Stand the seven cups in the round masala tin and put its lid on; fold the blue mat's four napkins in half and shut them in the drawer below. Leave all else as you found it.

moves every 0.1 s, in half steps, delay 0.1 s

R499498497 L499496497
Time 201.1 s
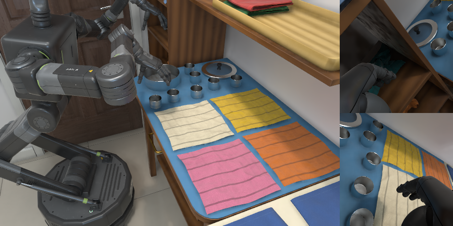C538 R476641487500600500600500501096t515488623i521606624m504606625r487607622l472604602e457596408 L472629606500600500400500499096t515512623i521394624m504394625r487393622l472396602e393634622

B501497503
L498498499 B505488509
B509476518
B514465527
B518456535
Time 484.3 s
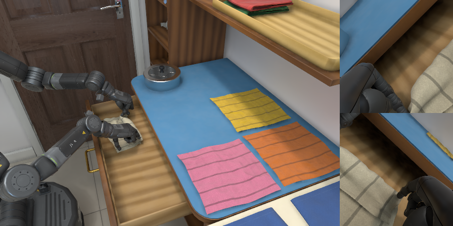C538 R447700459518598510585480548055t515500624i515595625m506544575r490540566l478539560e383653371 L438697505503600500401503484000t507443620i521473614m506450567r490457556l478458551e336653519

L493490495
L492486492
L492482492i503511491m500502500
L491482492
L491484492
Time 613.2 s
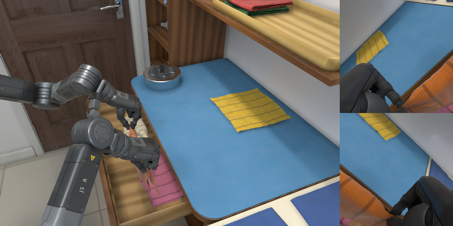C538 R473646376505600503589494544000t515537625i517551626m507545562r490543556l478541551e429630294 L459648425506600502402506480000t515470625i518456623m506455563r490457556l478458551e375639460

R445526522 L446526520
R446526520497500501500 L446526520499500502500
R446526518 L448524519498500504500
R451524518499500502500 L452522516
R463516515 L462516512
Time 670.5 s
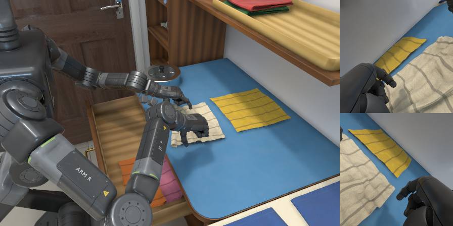C538 R515663424518598510584479550049t515503624i515590625m507543575r490540566l479539560e468636331 L502671475538593502408538494047t515495624i515410625m507456574r490460566l478461560e397653517

L471502496t500507500
L471502496
L470502498t500507500
L470502498
L470502498t500507499
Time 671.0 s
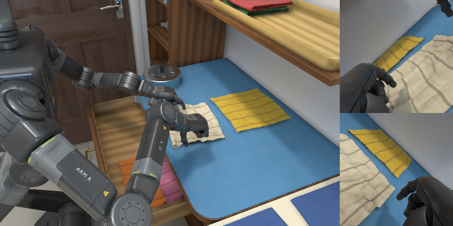C538 R515663424518598510584479550049t515503624i515590625m507543575r490540566l479539560e468636331 L495671474538593502408538494048t515496625i515410625m507456574r490460566l478461560e392654519

L470504498t500507499
L477504499
L481502498t499508499
hold
hold
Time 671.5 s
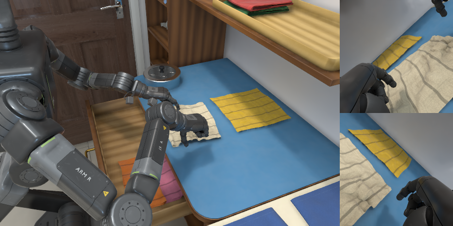C538 R515663424518598510584479550049t515503624i515590625m507543575r490540566l479539560e468636331 L489671474538593502408538494048t515496625i515410625m507456574r490460566l478461560e389654520

hold
R498498504500502500500 L497498501499500502500
R498498510499502502500 L497492501500498504500
R498500519498504504500 L501482503499498506500t500506499
R499500523498504504500 L505474504499498508500t500499500
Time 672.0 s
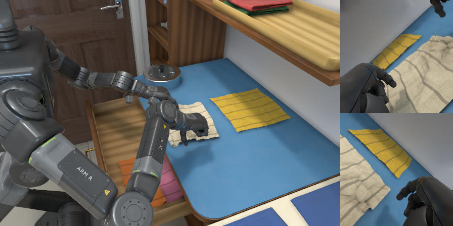C538 R515663426517598509585481549049t515503624i515590625m507543575r490540566l479539560e469637334 L489669474535594502406535493055t514503624i515410625m507456574r490460566l478461560e390654520

R500500526498504506500e514500532 L511474511500496511500t501495501
R498502525496504505500e514498532 L516480518498494514500t500494501
R498502525496504505500 L521488527497492516500
R497500527498504506500 L525490533497490516500
R497500527498504504500 L528492536498490519500t500499500
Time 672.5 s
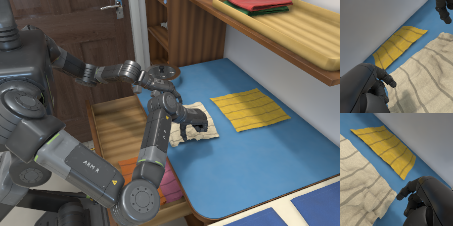C538 R515664434512599506588487546049t515503624i515590625m507543575r490540566l479539560e473637343 L494665480522598502403522487050t515498625i515410625m507456574r490460566l478461560e400650520

R496500524498504504500 L527492533498490519500
R497500518498504504500 L519492526499492513500
R499498513 L513494516499496508500
hold
R497498501500500500500
